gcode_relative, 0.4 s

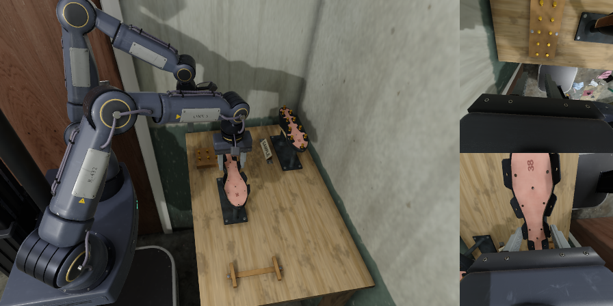R 497 77 168, -1 0 -100, -100 0 1, 57. L 382 292 171, 0 0 -100, 0 -100 0, 35. Base. Camera 379 -559 869, 12 70 -71, 99 -16 1

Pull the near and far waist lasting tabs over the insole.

T1 G91 G1 X-0.2 Y-0.5 Z3.1 A0.0 B-0.2 C0.0 S57.4
